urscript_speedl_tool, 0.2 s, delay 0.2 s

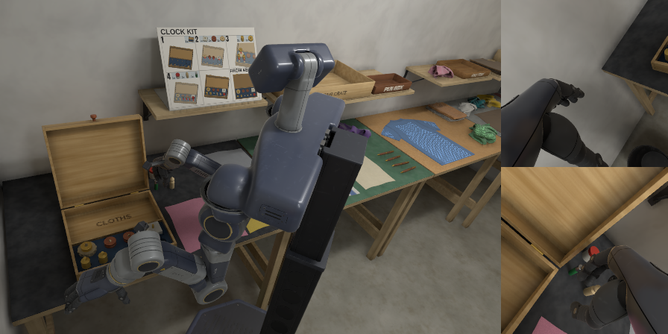R -208 883 1044, 4 100 4, -61 -1 80, 32, tips 15 24 124, 23 70 125, 7 70 125, -10 40 66, -21 39 60. L -241 801 481, 0 100 1, 100 0 6, 96, tips 15 12 123, 21 -106 124, 4 -106 125, -13 -107 122, -28 -104 102. Base. Camera 996, 9 59 80, 99 -15 0

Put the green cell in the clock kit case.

speedl(in_tool([-0.003, 0.128, 0.065, 0.01, 0.04, 0.12]), a=5) # right
rq_move(172) # right
set_thumb([0.000, 0.000, 0.000]) # right
set_index([0.000, 0.000, 0.000]) # right
set_middle([0.000, 0.000, 0.000]) # right
set_ring([0.000, 0.000, 0.000]) # right
set_little([0.000, 0.000, 0.000]) # right
speedl(in_tool([0.000, 0.000, 0.000, 0.00, 0.00, 0.00]), a=5) # left
rq_move(0) # left
set_thumb([0.000, 0.000, 0.000]) # left
set_index([0.000, 0.000, 0.000]) # left
set_middle([0.000, 0.000, 0.000]) # left
set_ring([0.000, 0.000, 0.000]) # left
set_little([0.000, 0.000, 0.000]) # left
set_base([0.000, 0.000, 0.00])
